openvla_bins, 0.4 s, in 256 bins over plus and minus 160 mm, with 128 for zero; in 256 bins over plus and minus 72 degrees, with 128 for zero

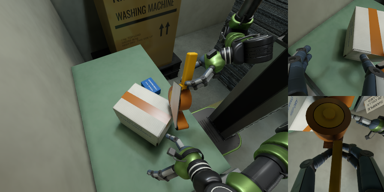R 158 -55 485, -79 61 8, 38 60 -71, 16, tips 0 -15 144, 12 21 147, -12 17 147. L 63 210 471, -56 16 82, 46 -75 47, 125, tips 0 72 146, 12 -71 147, -12 -71 146. Base. Camera 1553, -5 -55 -84

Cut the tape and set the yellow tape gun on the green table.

100 68 188 93 160 165 2 128 128 128 128 128 128 128 127 128 138 152 131 132 123 135 254 128 128 128 128 128 128 128 128 128 128 128 128
